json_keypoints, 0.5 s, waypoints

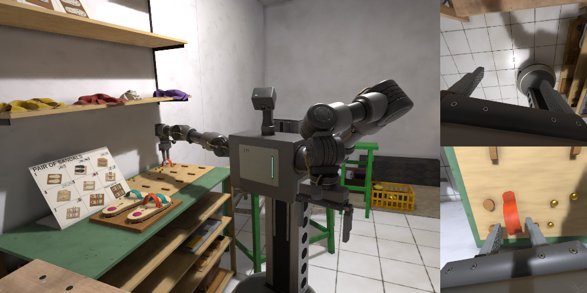R -2 -920 66, 0 0 -100, 88 48 0, 46. L 456 439 191, 0 0 -100, 0 -100 0, 110. Base. Camera 1094 709 568, -70 -68 -22, -69 72 -5
{"right": {"points": [-2.6, -920.4, 185.6, -31.3, -936.3, 65.5, 26.7, -904.6, 65.6]}, "left": {"points": [456.2, 438.8, 311.1, 456.1, 373.9, 191.0, 456.1, 503.9, 191.1]}, "base": [0.0, 0.0, 0.000]}

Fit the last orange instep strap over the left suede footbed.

{"right": {"points": [-2.7, -920.4, 182.2, -14.0, -926.9, 62.2, 8.9, -914.4, 62.3]}, "left": {"points": [456.0, 439.3, 310.9, 456.1, 374.4, 190.8, 456.0, 504.4, 190.9]}}
